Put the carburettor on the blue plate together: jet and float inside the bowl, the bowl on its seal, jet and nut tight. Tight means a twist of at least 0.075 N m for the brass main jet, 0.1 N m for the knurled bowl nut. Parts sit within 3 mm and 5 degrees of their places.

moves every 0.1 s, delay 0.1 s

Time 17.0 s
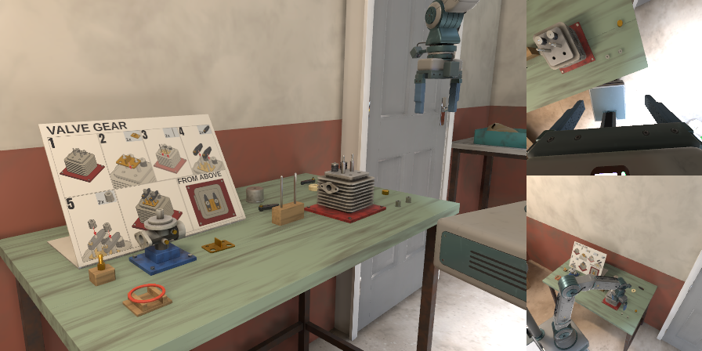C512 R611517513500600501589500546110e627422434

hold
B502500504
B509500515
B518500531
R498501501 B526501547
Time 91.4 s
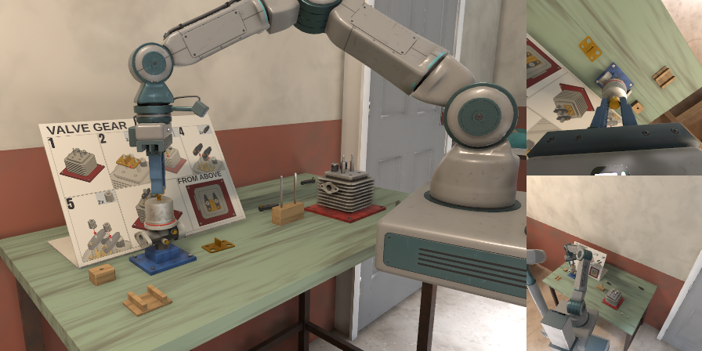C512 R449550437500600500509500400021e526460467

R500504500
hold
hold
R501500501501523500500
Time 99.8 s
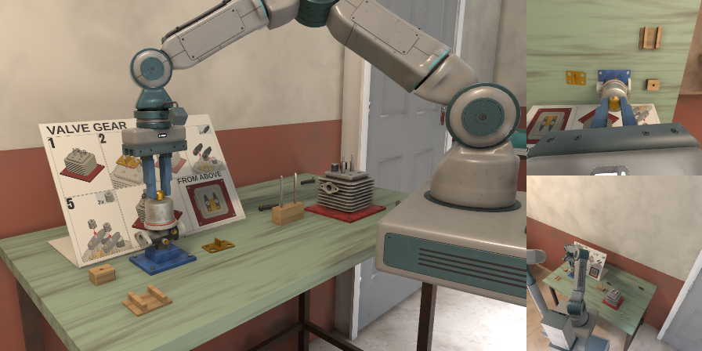C512 R449551437500600499419500442021e526456459

R500500501501560499500
R500500501501560499500
R500500501501560499500
R500500501501559499500
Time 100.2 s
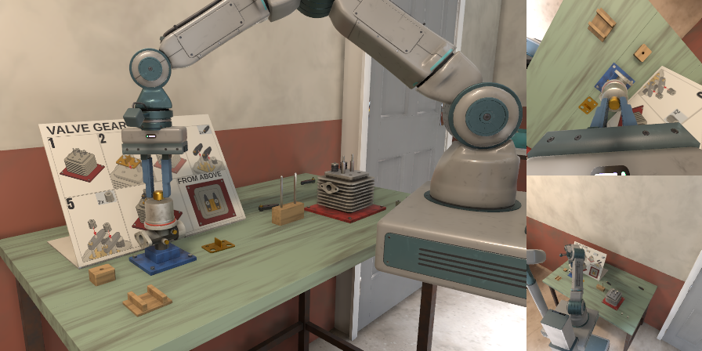C512 R449551437500600499401500513021e526454453

R500500501501559499500
R500500501501560499500
R500500501501560499500
R500500501501560499500
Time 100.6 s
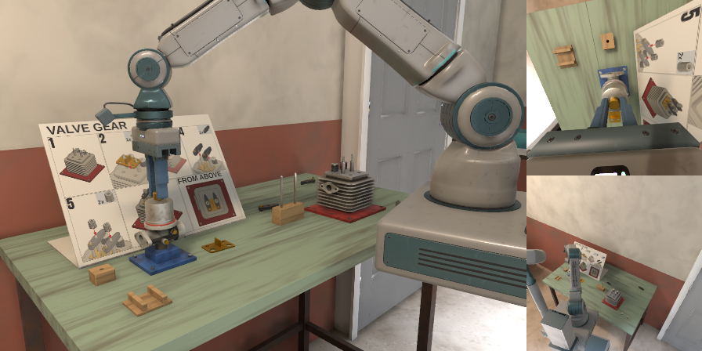C512 R449551437500600500455500589021e526452444

R500500501501560499500
R500500501501560500500
R500500501501559500500
R500500501501559500500
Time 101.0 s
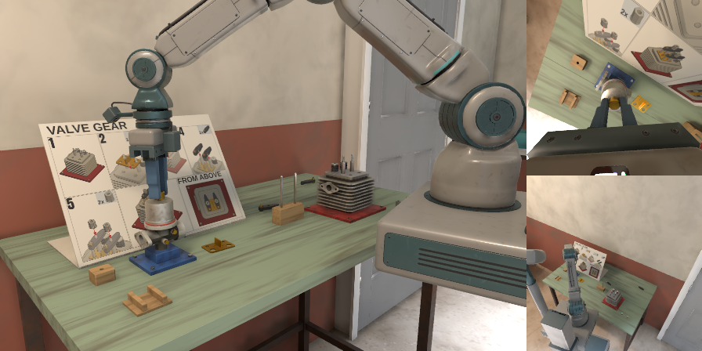C512 R449551437500600500528500596021e526452438

R500500501501560499500
R500500501501560499500
R500500500501560499500
R500500500502559500500
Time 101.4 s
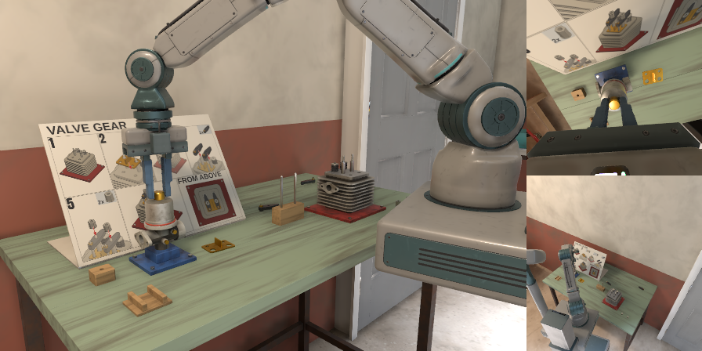C512 R449551437500600499595500532021e526452429

R500500500502559500500
R500500500501560500500
R500500500501560500500
R500500500501560500500
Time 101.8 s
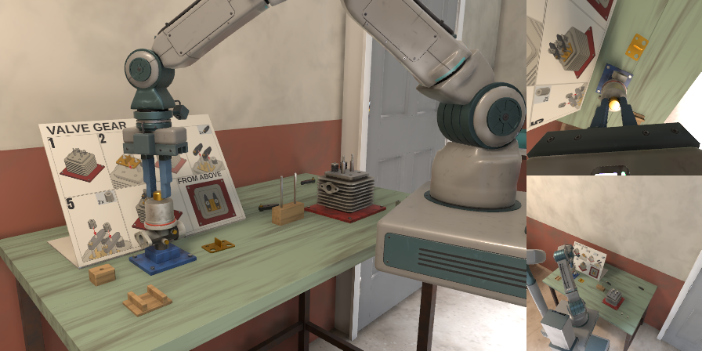C512 R449551437500600500591500458021e526453424

R499500500501559500500
R499500500501559500500
R499499500501556500500
R499499500501536500500
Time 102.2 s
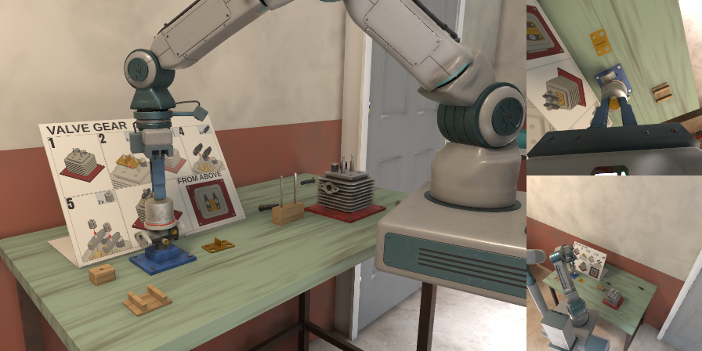C512 R449551437500600500518500402021e525456415

R499499500501514500500
hold
hold
R500500500500500500500 B500500500
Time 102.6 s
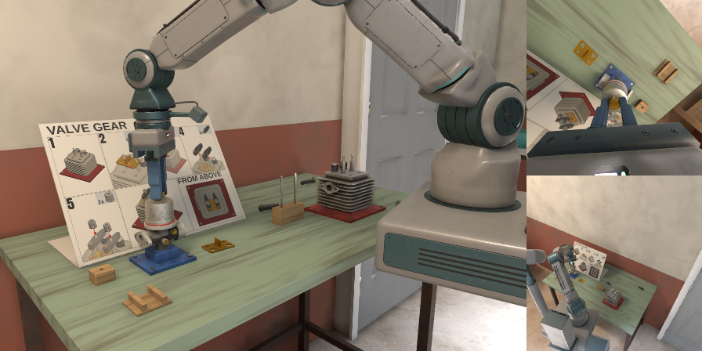C512 R449551437501600500496500400021e525457414

hold
hold
hold
R500500500500491501514
R499499500500482501511
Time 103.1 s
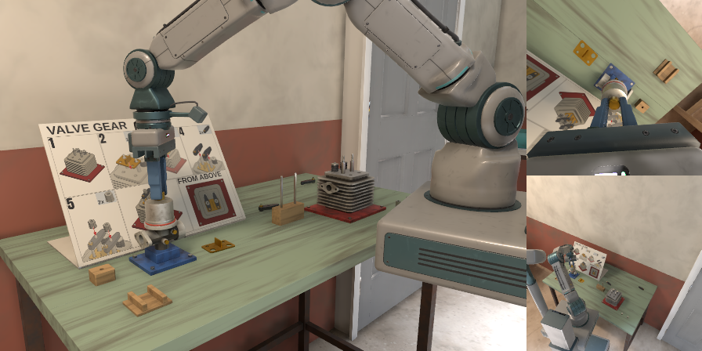C512 R449551437501600500495500400021e525457414

R500499501500472500500
R500500501500463500500
R500501501499453500500
R500500500499445500500
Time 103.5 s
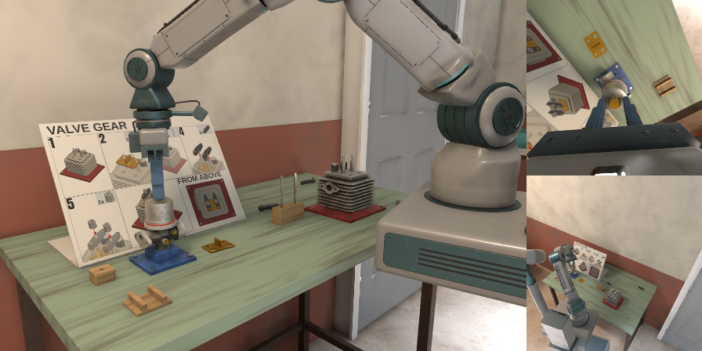C512 R449551437500600500540500409032e525455418

R500499501499441500500
R500500500499440500500
R500500500499440500500
R500500500499440500500
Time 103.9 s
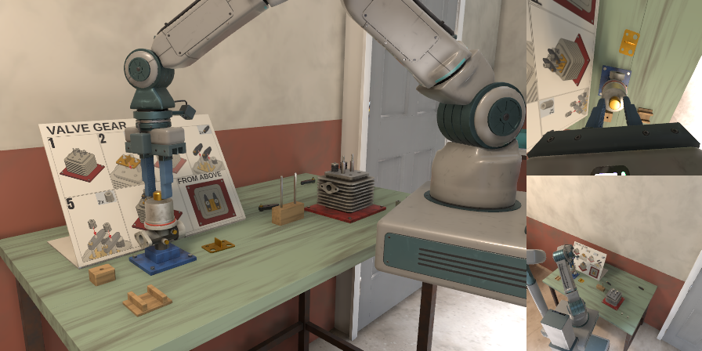C512 R449551437500600500591500459032e526453424

R501500500499441500500
R500500500499441500500
R500500500500440500500
R500500500499440501500
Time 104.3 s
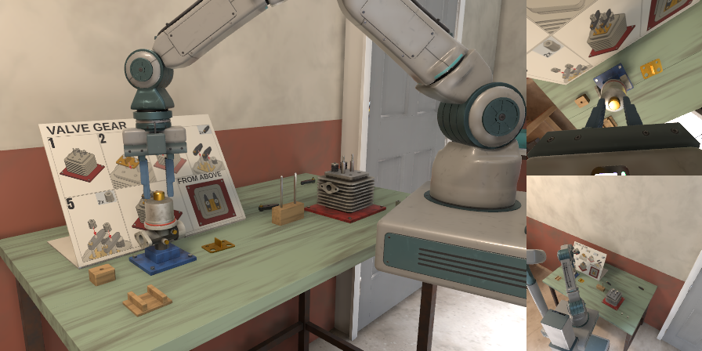C512 R449551437500600500591500542032e526452432

R501500500499440500500
R501500501499440500500
R500500500499440500500
R500500500499441500500
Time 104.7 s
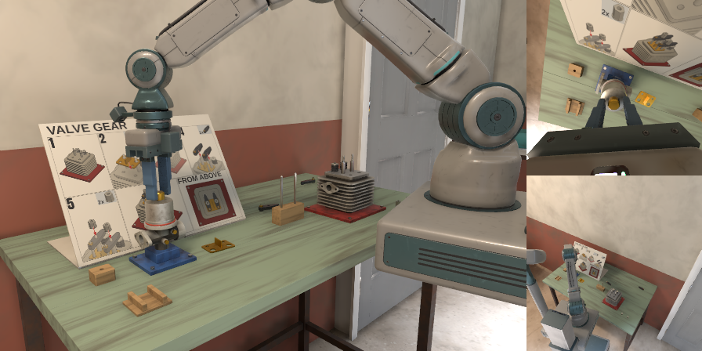C512 R449551437500600500526500596032e526452439

R500500500500441500500
R500500500500440500500
R500500500499440500500
R500500501499440500500
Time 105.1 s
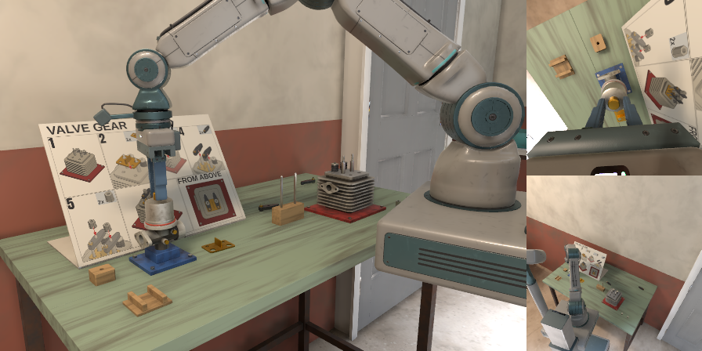C512 R449551437500600500444500583032e526453446

R500500500499441501500
R501500500499441501500
R501500500499440500500
R500500500500440500500
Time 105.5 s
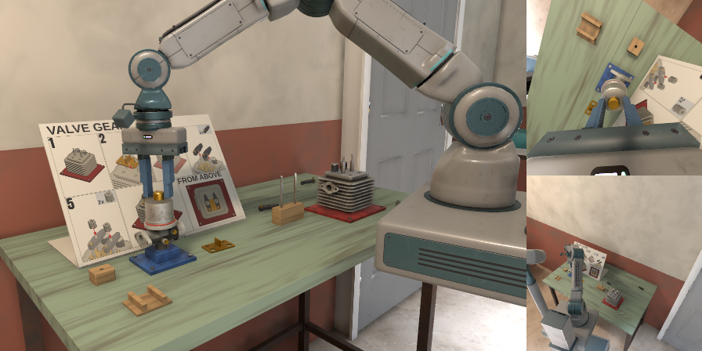C512 R449551437500600500401500512032e526454454

R499499500499440500500
R501500500499440500500
R500500501499441501500
R500500500499441501500
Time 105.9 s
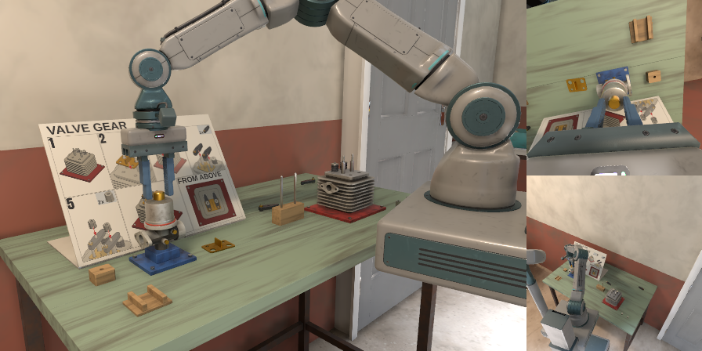C512 R449551437501600500426500432032e525458461

R500500500500440500500
R500500500500444500500
R501500500499464500500
R501500500499486500500
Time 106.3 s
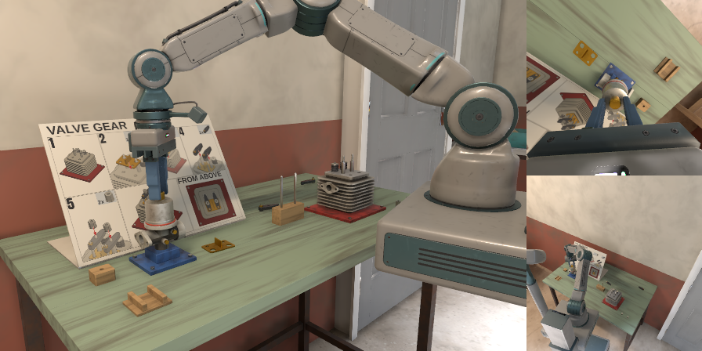C512 R449552437500600500501500400032e525461467

hold
hold
R500500500500502500483
R500499500500507500500
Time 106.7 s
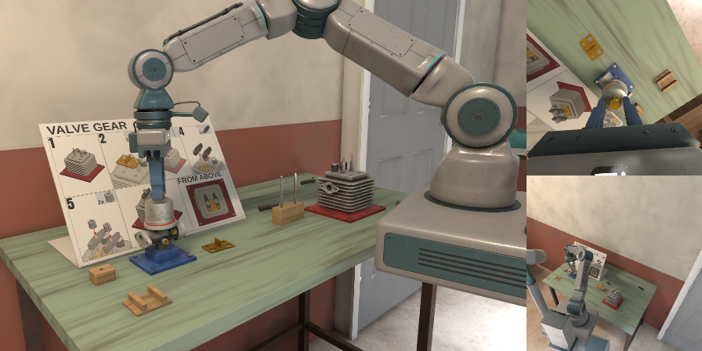C512 R449552437500600500514500401031e525462468

R500499501501525500500
R500500501501544500500
R500500501501556500500
R500500501501559500490
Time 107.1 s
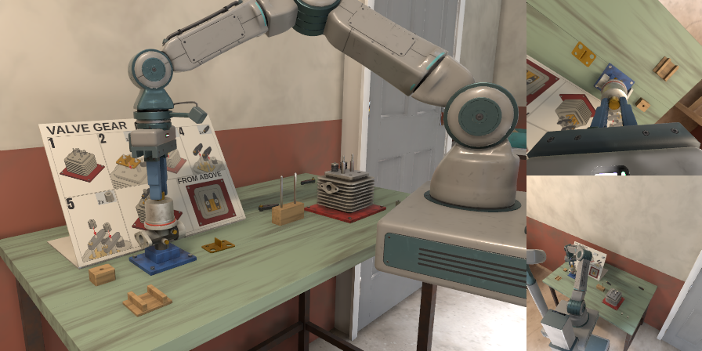C512 R449552437500600500470500404021e525459464

R500500501501559500500
R500500501501559499500
R500500501501560499500
R500500501501560499500
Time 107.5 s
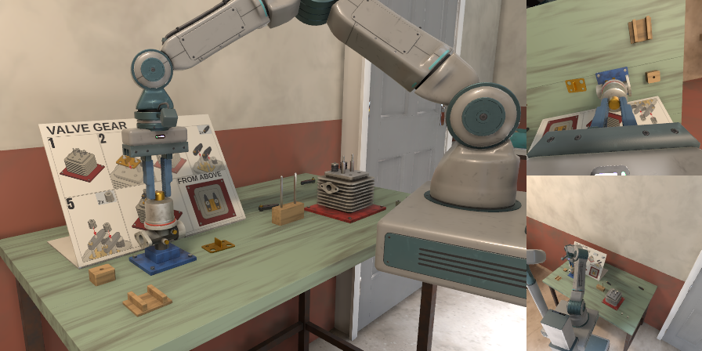C512 R449552437500600499414499450020e526456459

R500500501501560499500
R500500501501560499500
R500500501501560499500
R500500501501560499500
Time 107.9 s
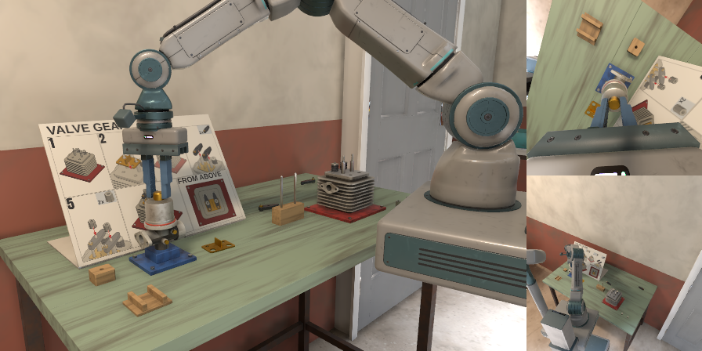C512 R449552437499600499406500533020e526453452

R500500501501559499500
R500500501501559499500
R500500501501560499500
R500500501501560500500
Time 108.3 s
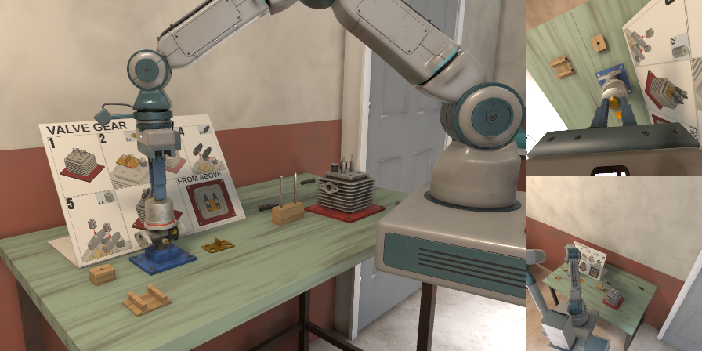C512 R449552437500600500463500593020e526452444

R500500501501560500500
R500500501501560500500
R500500501501560500500
R500500501501559500500
